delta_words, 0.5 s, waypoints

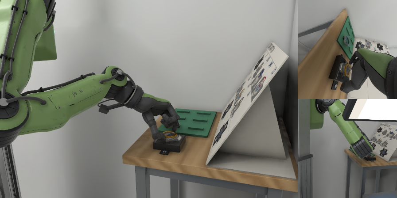R 52 299 684, 51 76 -40, 62 0 78, 28, tips 16 17 106, 16 77 107, 6 44 74, -10 40 66. Base. Camera 331, -1 27 96, 100 3 0

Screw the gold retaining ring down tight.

R down 1 away 1 ccw 4 tipright 1 open 1t501500500i500500500m500500500r500500500 B500500500
